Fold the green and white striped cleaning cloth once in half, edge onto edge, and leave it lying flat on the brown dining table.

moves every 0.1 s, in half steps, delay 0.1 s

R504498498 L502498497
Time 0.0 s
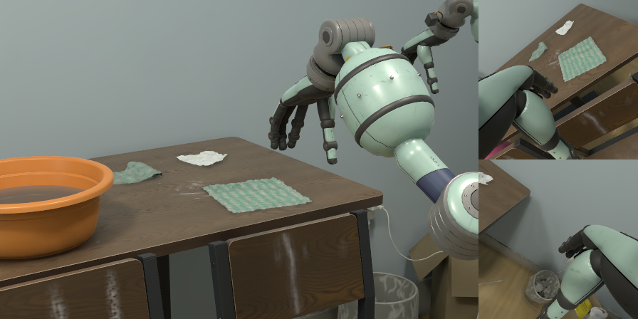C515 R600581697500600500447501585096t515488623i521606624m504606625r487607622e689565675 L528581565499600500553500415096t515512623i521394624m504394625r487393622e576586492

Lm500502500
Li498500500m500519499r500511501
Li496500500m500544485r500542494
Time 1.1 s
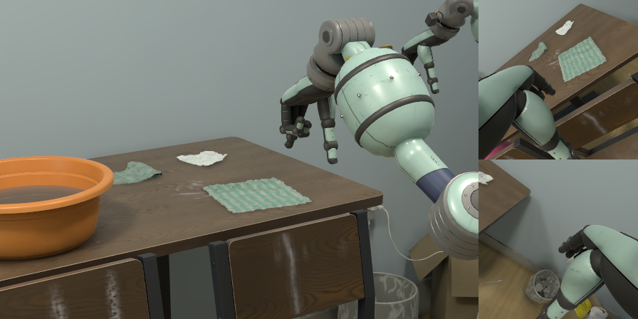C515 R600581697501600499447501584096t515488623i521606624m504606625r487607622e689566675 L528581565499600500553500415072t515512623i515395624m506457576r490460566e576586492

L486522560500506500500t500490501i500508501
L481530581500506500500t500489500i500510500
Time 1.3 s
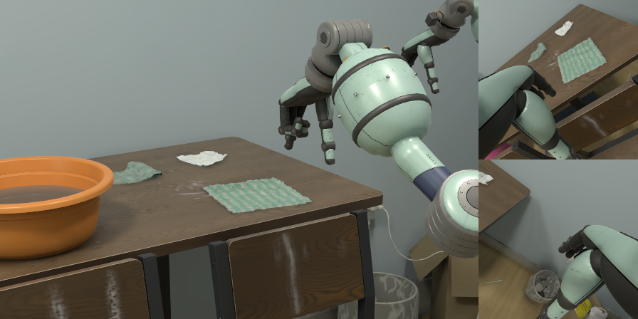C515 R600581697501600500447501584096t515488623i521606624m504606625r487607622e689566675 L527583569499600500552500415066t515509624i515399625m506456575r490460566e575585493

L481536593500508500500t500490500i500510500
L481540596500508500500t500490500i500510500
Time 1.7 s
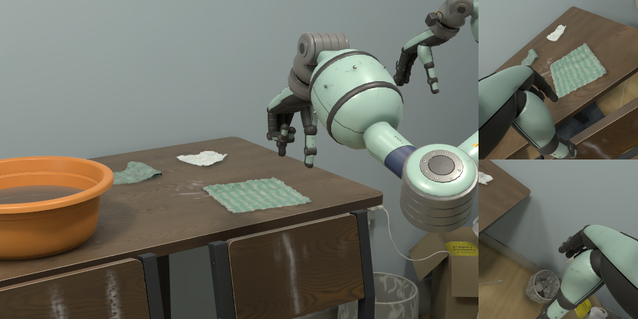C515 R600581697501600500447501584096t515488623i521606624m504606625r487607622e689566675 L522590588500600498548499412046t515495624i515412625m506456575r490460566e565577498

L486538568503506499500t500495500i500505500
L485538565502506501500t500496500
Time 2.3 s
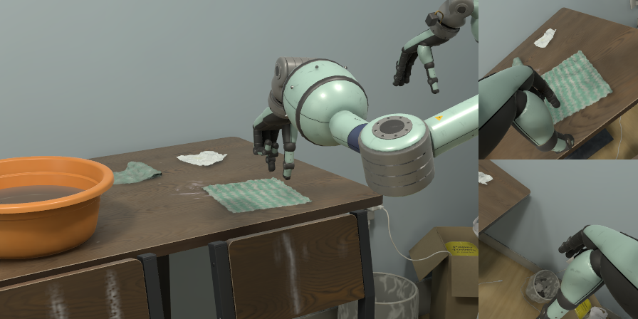C515 R600581697500600500447501585096t515488623i521606624m504606625r487607622e689566675 L517603612501600498542498409030t515485624i516424625m506456574r490460566e555572513

L495536540500504500500m500500501r500500501
L498524521502502501500
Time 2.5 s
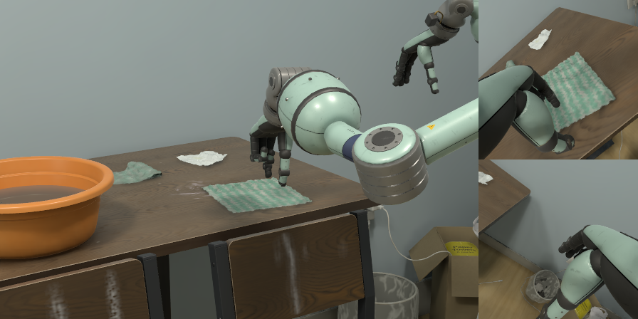C515 R600581697501600499447501584096t515488623i521606624m504606625r487607622e689566675 L515608618501600497539497408031t515486624i515423625m506456574r490460566e555577521

hold
R501498496
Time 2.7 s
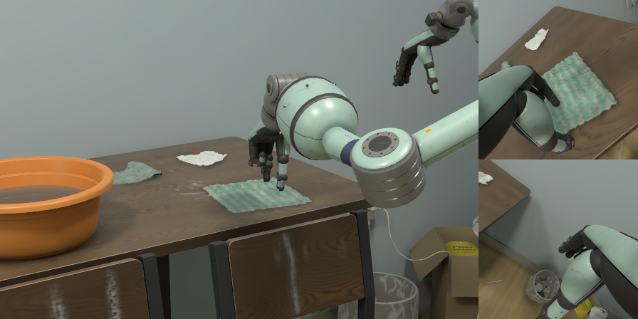C515 R600581697501600499447501584096t515488623i521606624m504606625r487607622e689566675 L515611621501600497538497408032t515486624i515421625m506456575r490460566e555579524

L501498496
hold
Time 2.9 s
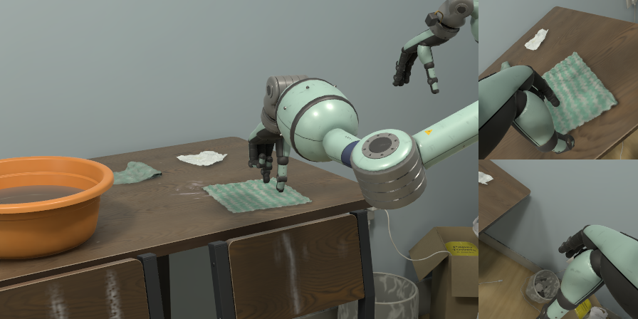C515 R600581697501600499447501584096t515488623i521606624m504606625r487607622e689566675 L515612621501600498538498408032t515486624i515421625m506456575r490460566e555579524

L501504498
L501514503
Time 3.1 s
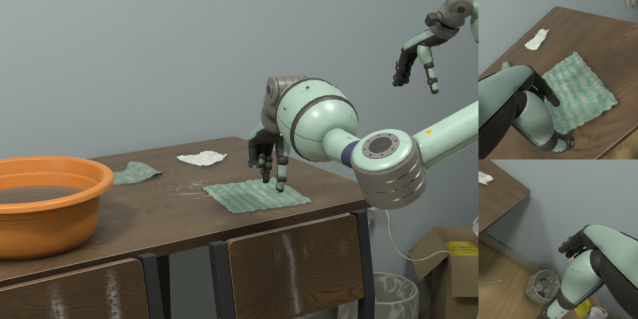C515 R600581697501600499447501584096t515488623i521606624m504606625r487607622e689566675 L515612621501600498538498408032t515486624i515421625m506456575r490460566e555579524

L501526503
L499534502
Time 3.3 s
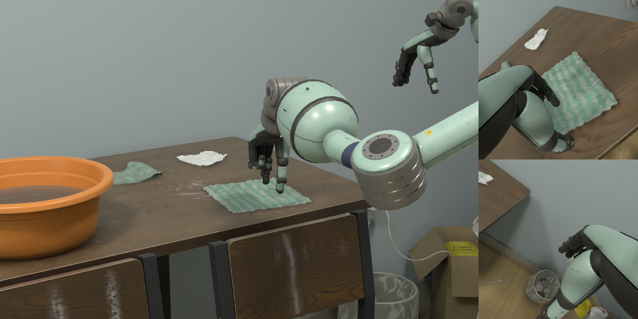C515 R600581697501600499447501584096t515488623i521606624m504606625r487607622e689566675 L515613622501600498538498408032t515486624i515421625m506456575r490460566e556580525

L499536497
L502532497503500499500
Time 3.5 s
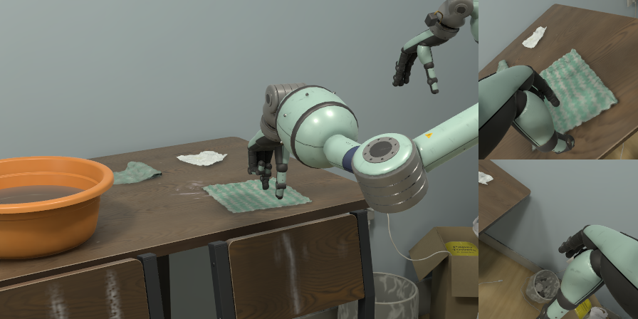C515 R600581697501600499447501584096t515488623i521606624m504606625r487607622e689566675 L514617623501600498539498408032t515486624i515421625m506456575r490460566e556581525

L502524497
L502518497
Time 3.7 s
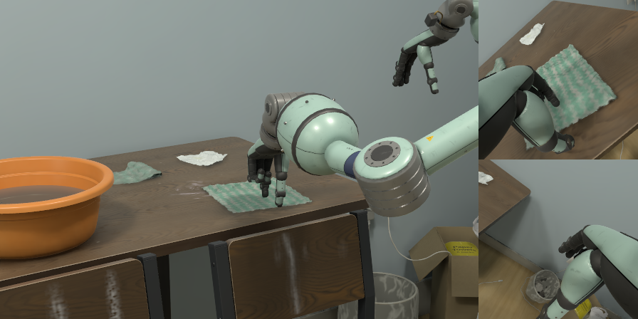C515 R600581697501600499447501584096t515488623i521606624m504606625r487607622e689566675 L514620623501600498538498408032t515486624i515421625m506456575r490460566e557583525

L501512496
hold
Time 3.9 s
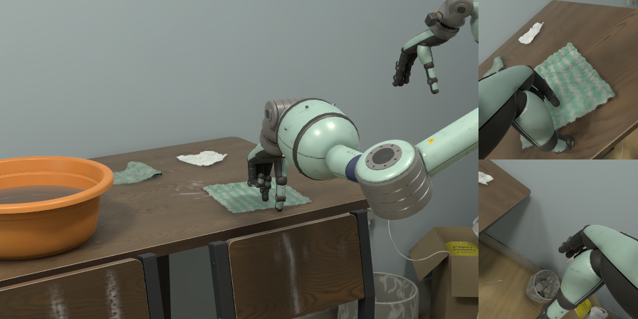C515 R600581697501600499447501584096t515488623i521606624m504606625r487607622e689566675 L514622623501600499538499408032t515486624i515421625m506456575r490460566e557583525

hold
Li499499500
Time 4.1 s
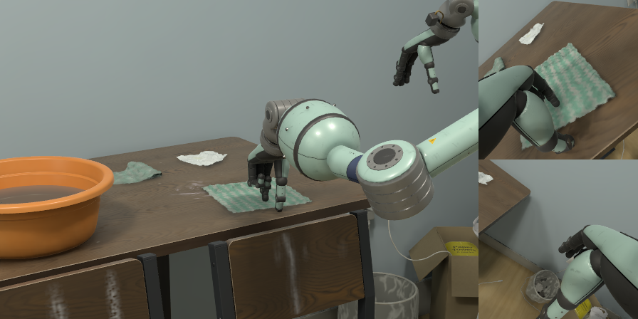C515 R600581697500600500447501584096t515488623i521606624m504606625r487607622e689566675 L514622623500600500538500408032t515486624i515421625m506456575r490460566e558584525

Li499499501
Lt500496500i500503501
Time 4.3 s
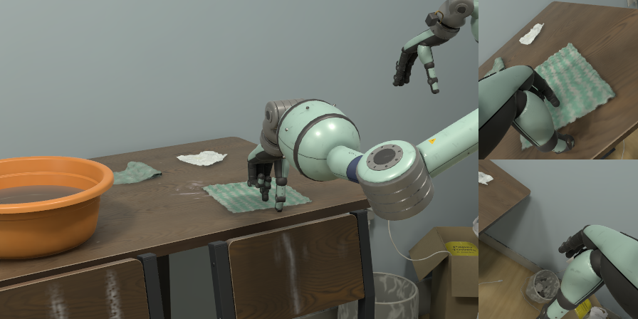C515 R600581697500600500447501584096t515488623i521606624m504606625r487607622e689566675 L514622623500600500538500408032t515486624i515421625m506456575r490460566e558584525

Lt500495500i500505500
Lt500495500i500505500
